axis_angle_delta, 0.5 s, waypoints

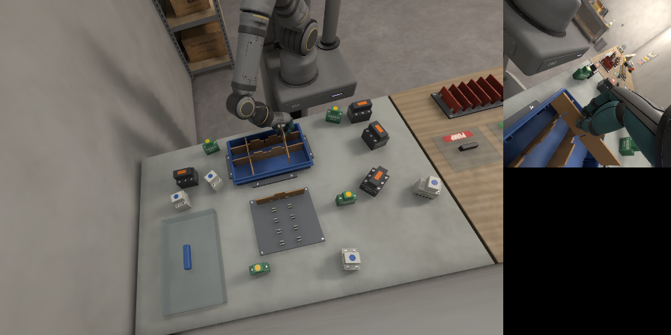R 308 -124 101, 3 2 -100, -4 100 2, 0, tips 13 32 104, 18 45 105, 4 44 106. Base. Camera 781 -211 773, -48 -5 -87, 19 97 -17

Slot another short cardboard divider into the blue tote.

position: 0.0 0.0 -0.7; rotation: 0.38 -0.41 0.83 3.6; thumb: 0.0 0.7 -0.2; index: 0.0 -0.3 -0.1; middle: -0.1 -0.3 -0.2
